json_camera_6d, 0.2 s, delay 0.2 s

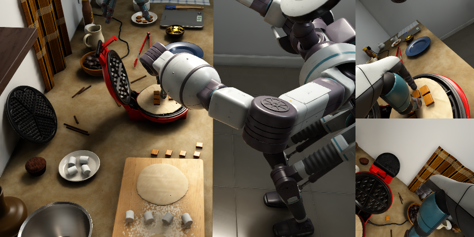R -182 -367 1420, 0 74 67, -100 6 -6, 119, tips 21 -14 152, 30 130 154, 6 130 155. L -53 -108 1479, 0 72 69, 5 69 -72, 13, tips 21 -34 153, 23 -80 155, 8 -55 88. Camera 999, 0 -74 -67
{"right": {"position": [-0.182, -0.367, 1.420], "rotation": [0.086, 0.672, -0.736, -0.996, 0.060, -0.062], "gripper": 0.119, "thumb": [0.021, -0.014, 0.152], "index": [0.030, 0.130, 0.154], "middle": [0.006, 0.130, 0.155]}, "left": {"position": [-0.053, -0.108, 1.479], "rotation": [0.999, -0.034, 0.041, 0.053, 0.691, -0.721], "gripper": 0.013, "thumb": [0.021, -0.034, 0.153], "index": [0.023, -0.080, 0.155], "middle": [0.008, -0.055, 0.088]}}

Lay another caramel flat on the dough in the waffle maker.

{"right": {"position": [-0.182, -0.367, 1.420], "rotation": [0.087, 0.671, -0.736, -0.996, 0.061, -0.062], "gripper": 0.119, "thumb": [0.021, -0.014, 0.152], "index": [0.030, 0.130, 0.154], "middle": [0.006, 0.130, 0.155]}, "left": {"position": [-0.053, -0.115, 1.464], "rotation": [0.997, -0.052, 0.060, 0.079, 0.690, -0.720], "gripper": 0.013, "thumb": [0.021, -0.034, 0.153], "index": [0.023, -0.081, 0.155], "middle": [0.009, -0.055, 0.091]}}
